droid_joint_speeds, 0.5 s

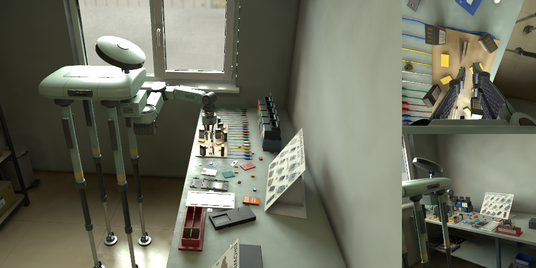R joints -92 100 80 123 76 93 48, 572 193 876, 0 0 -100, -99 -17 0, 15. Torso joints 608. Base. Camera 639 -1603 1809, -6 89 -46, 100 6 0

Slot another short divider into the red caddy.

[0.13, -0.06, 0.15, -0.07, 0.13, -0.08, -0.03, 0.88, 0.000, 0.000, 0.000, 0.000]
